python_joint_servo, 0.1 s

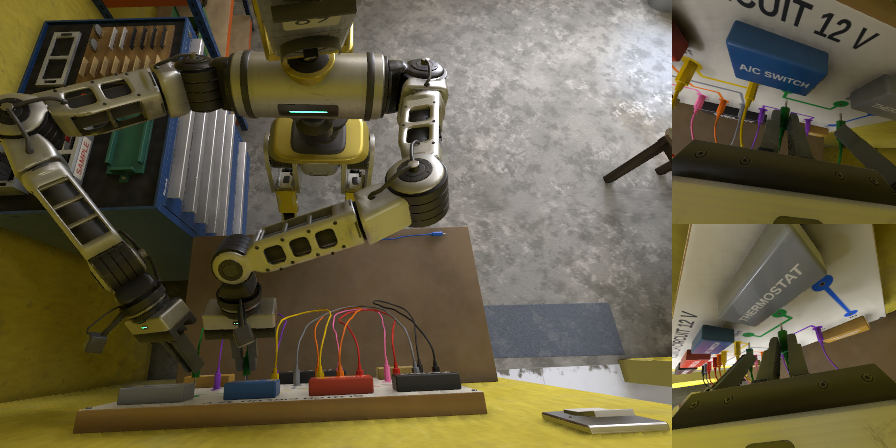R joints 117 56 -122 104 -97 25 -112, 578 -188 317, 68 45 -58, 5 -82 -57, 12. L joints 109 -5 -107 75 -112 70 -87, 572 -93 319, 71 -2 -71, 6 -99 8, 12. Torso joints 450. Base. Camera 552 64 952, -36 -1 -93, -2 100 0
right.servo_j([2.043, 0.975, -2.131, 1.821, -1.689, 0.434, -1.957])
right.gripper.move(0.012)
left.servo_j([1.910, -0.082, -1.862, 1.306, -1.958, 1.217, -1.519])
left.gripper.move(0.012)
torso.move(0.450)
base.move(0.000, 0.000, 0.000)

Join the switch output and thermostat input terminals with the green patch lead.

right.servo_j([2.040, 0.970, -2.128, 1.815, -1.686, 0.435, -1.959])
right.gripper.move(0.000)
left.servo_j([1.908, -0.083, -1.864, 1.299, -1.958, 1.214, -1.522])
left.gripper.move(0.000)
